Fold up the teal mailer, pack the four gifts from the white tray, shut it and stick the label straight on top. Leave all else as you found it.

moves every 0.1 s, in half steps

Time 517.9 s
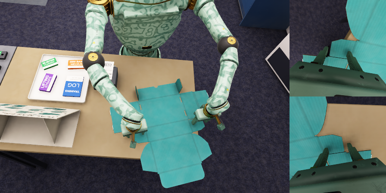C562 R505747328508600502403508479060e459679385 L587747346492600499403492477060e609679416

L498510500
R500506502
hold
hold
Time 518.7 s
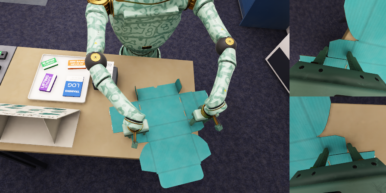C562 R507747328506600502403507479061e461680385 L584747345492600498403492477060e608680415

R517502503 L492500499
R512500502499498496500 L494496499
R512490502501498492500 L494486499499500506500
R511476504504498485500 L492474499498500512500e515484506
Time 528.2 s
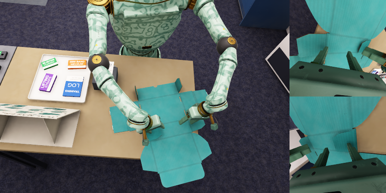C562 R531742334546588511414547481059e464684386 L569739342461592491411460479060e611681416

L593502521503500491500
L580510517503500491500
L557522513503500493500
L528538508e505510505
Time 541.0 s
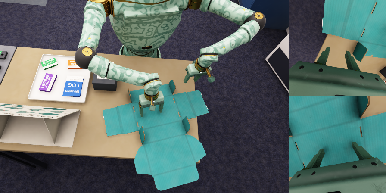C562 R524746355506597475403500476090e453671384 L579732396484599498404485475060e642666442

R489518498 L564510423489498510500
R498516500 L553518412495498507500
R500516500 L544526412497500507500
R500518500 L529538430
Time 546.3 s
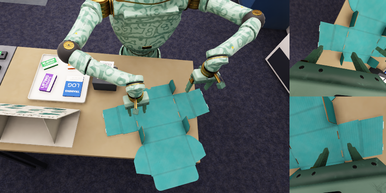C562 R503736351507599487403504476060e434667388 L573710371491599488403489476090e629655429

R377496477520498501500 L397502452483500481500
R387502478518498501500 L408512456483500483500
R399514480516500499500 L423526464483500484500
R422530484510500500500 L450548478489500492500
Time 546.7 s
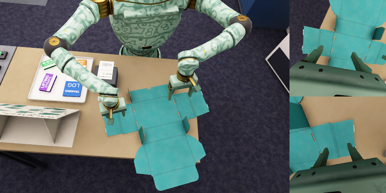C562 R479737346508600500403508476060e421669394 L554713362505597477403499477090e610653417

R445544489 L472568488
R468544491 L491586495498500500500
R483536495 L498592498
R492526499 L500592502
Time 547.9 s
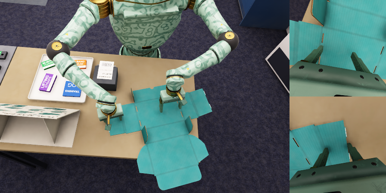C562 R478748347506600502403506476061e423674393 L550742361506597475403500477090e605670413

R534502509
R523502506
hold
hold
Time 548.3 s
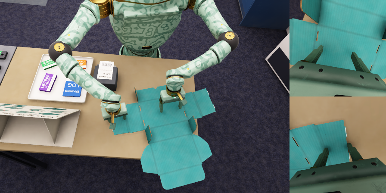C562 R482748347506600502403506476061e425674392 L550741361506597475403500477090e605670413

hold
hold
L500500502
hold
L502500502
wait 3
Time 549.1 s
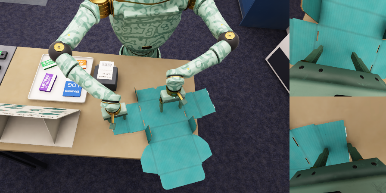C562 R482748347506600502403506476061e425674392 L550742361506597475403500477090e606670413

L500514498
L499528494
L499528496
L500518498
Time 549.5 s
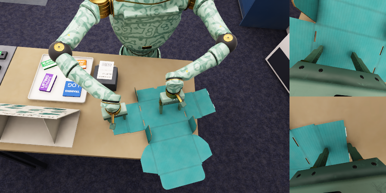C562 R482748347506600502403506476061e425674392 L550746360506597475403500477090e604673413

L500514500
L502518500
L502520500
hold
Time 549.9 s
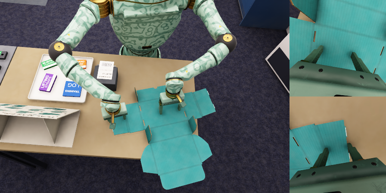C562 R482748347507600501403507475061e425674392 L550746360506597475403500477090e604674413

hold
R508502501502502498500
R511500502502504498500
R511498502
R511492502501500494500
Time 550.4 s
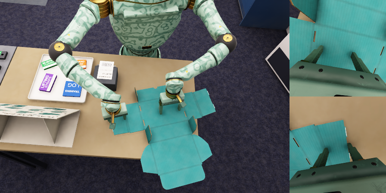C562 R482747347506600501403507477062e425674392 L550746360506597475403500477090e605674413

R511484502503500491500
R511478502504500487500
R512472502505500481500
R515466504508500474500
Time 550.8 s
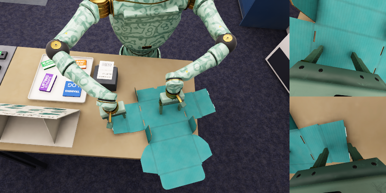C562 R482742348516599503404516477062e423673393 L550746360506597475403500477090e605674413

R519462505507500470500
R521464505507500468500
R525464506507500470500
R532468507508500474500
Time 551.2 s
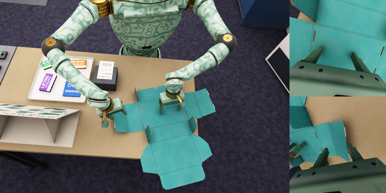C562 R485734348534594507409535479061e418673396 L550746360506597475403500477090e605674413

R538474508505498481500
R542482509504498487500
R546494511501500496500
R546504511500500502500
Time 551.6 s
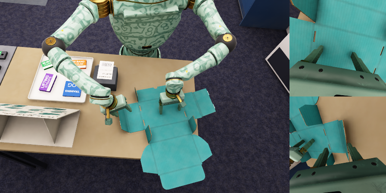C562 R492729350538592508410539479061e419672395 L550746360506596474403500477090e605674413

R540514510500500502500 L500520500
R530520507502500502500
R519524503
hold
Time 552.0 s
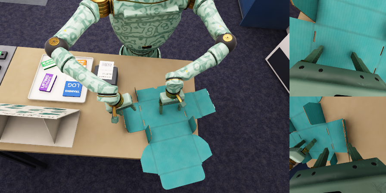C562 R496728351535593508409536479060e422671393 L550746360506596474403500477090e604674413

hold
R506526501
R504524501
R489512498501500494500
R470502493
R445498487500500498500
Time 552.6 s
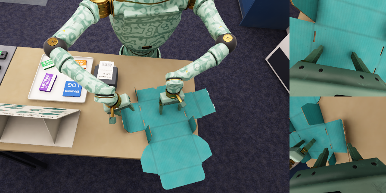C562 R493728350536593509409537479060e420671394 L550746360506597474403500477090e605674413

R428490483499500506500
R442456495496500515500e480462513
R472424515495500521500
R503420542496500525500 L502514502
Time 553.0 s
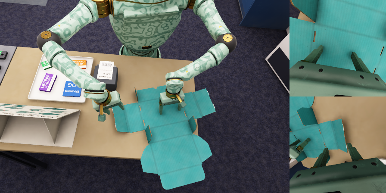C562 R482719350527596506407528478060e415664397 L550746360506597474403500477090e604674413

R527442565498500527500 L500510502
R541470589500498524500 L499508508
R546492608503498520460 L497508517
R545502616505500515460 L496508523
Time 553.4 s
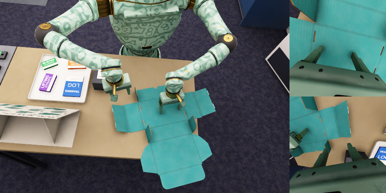C562 R489712367511599505403512477052e418655397 L550746361506596474403500477090e605673413

R545504616507500515460 L496510523
R547506616507498515479 L497510517
R544512606506498513500 L498506511
R532536582506500509500 L500488502
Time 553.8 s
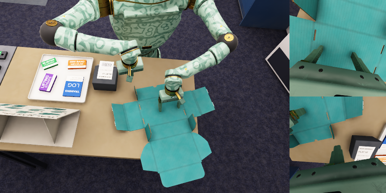C562 R498713391500600508403502477000e427649394 L549746364506596474403500477090e606673413

R518560550505500505500 L501470496
R508578525 L501472494
R502582512
R501560504
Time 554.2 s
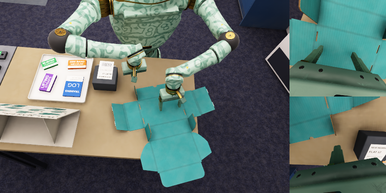C562 R500728397497599511403500477000e432656390 L549742363506597475403500477090e606670413

R500530502
R500510502
hold
hold
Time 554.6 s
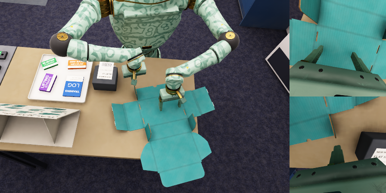C562 R500732398498599510403500477000e432659389 L549742363506597475403500477090e606670413

hold
L500514500500498500500
L500528498
L500530500
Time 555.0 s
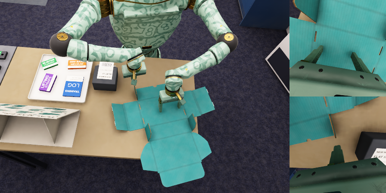C562 R500732398498599510403500477000e432659389 L549746362506597475403500476090e605672413

R500504500 L500522500
R499524496 L500520502
R500542488 L500526502
R505530479 L500528502
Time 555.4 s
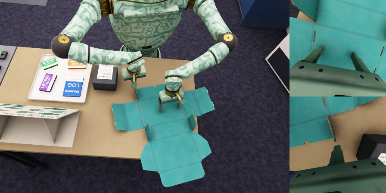C562 R500737397498599511403500477000e432662389 L549746362506596474403500476090e605673413

R506504475
R506486475
R506480475
R506476473
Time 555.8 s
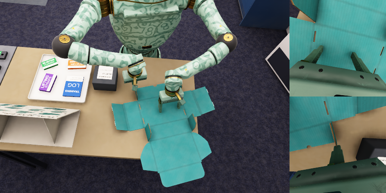C562 R502735392498599511403500477000e433662389 L549746362506596474403500476090e605673413

R507474466
R509474458
R512478451
R513482445
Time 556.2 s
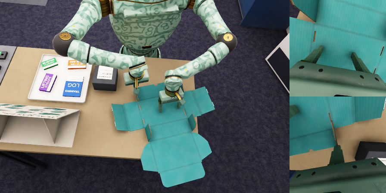C562 R504729384498599511403501477000e435659389 L549746362506596474403500476090e605673413

R511492443
R511500442
R511510443
R511518445
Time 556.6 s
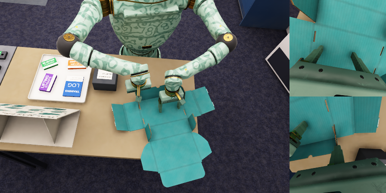C562 R506728373498599511403501477000e439659387 L549746362506596474403500476090e605673413

R510526452
R507524468
hold
hold
